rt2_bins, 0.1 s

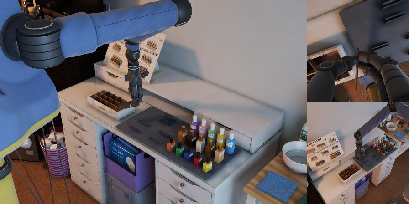R 740 -91 118, -5 -4 -100, -55 -83 6, 0, tips 0 -10 176, 15 10 178, -15 10 178. Base. Camera -639 -1132 1136, 71 48 -51, 55 -83 -1

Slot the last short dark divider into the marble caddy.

0 133 145 127 128 129 143 255 128 128 128 128 128 128 128 128 128 128 128 128
